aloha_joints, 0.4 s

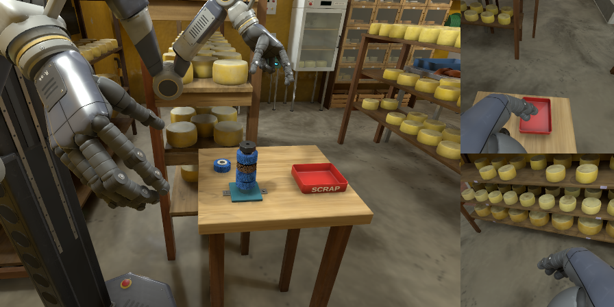R joints 1 2 -12 140 -16 -100 84, 411 -172 332, 50 47 -73, 46 -86 -23, 96, tips 15 -12 123, 21 106 124, 4 106 125, -13 107 122, -28 104 102. L joints 56 29 -32 115 36 -100 54, 476 293 334, 22 -61 -76, -73 -62 28, 96, tips 15 12 123, 23 -106 124, 6 -106 125, -10 -40 66, -21 -39 60. Torso joints 794. Base. Camera 575 -414 485, -25 84 -48, 96 29 2
[0.986, 0.506, -0.561, 2.006, 0.621, -1.746, 0.940, 1.00, 0.015, 0.012, 0.123, 0.023, -0.106, 0.124, 0.006, -0.106, 0.125, -0.010, -0.040, 0.066, -0.021, -0.039, 0.060, 0.015, 0.032, -0.215, 2.440, -0.272, -1.739, 1.457, 1.00, 0.015, -0.012, 0.123, 0.021, 0.106, 0.124, 0.004, 0.106, 0.125, -0.013, 0.107, 0.122, -0.028, 0.104, 0.102, 0.794, 0.000, 0.000, 0.000]

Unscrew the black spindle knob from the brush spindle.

[0.989, 0.502, -0.560, 2.014, 0.622, -1.749, 0.940, 1.00, 0.015, 0.012, 0.123, 0.023, -0.106, 0.124, 0.005, -0.106, 0.125, -0.010, -0.041, 0.066, -0.021, -0.039, 0.060, 0.014, 0.026, -0.215, 2.447, -0.274, -1.739, 1.457, 1.00, 0.015, -0.012, 0.123, 0.021, 0.106, 0.124, 0.004, 0.106, 0.125, -0.013, 0.107, 0.122, -0.028, 0.104, 0.102, 0.794, 0.018, 0.009, -0.036]
